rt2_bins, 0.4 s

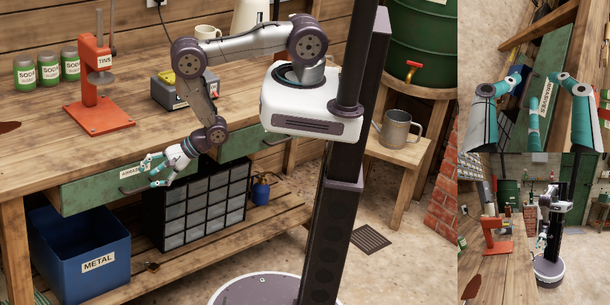R 426 101 833, 74 20 -64, 57 -70 44, 47, tips 0 -28 123, 27 16 123, -27 16 123. Camera 75 1545 1865, 8 -84 -54, -99 -15 8

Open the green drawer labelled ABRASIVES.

0 135 116 105 124 115 124 180 128 129 128 125 127 128 130 127 128
